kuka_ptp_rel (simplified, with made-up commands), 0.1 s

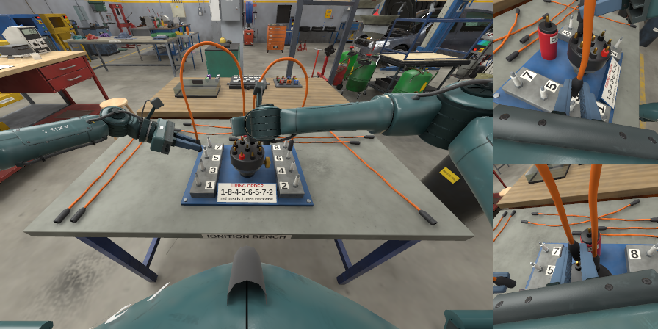R joints 99 22 -102 103 -145 63 87, 590 7 193, 84 22 -50, 25 -97 0, 15. L joints 90 57 -99 89 -34 45 -72, 543 164 150, 22 -83 -51, -97 -25 0, 15. Torso joints 332. Base. Head 0 43. Camera 112 0 465, 73 0 -68, 0 -100 0

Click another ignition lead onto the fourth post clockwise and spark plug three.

R: PTP_REL {A1 -0.66, A2 -0.22, A3 -0.03, A4 -0.31, A5 -0.76, A6 -0.20, A7 0.50}
R: GRIP(0.0)
L: PTP_REL {A1 -0.52, A2 0.22, A3 -0.04, A4 0.46, A5 -0.09, A6 -0.50, A7 -0.34}
L: GRIP(0.0)
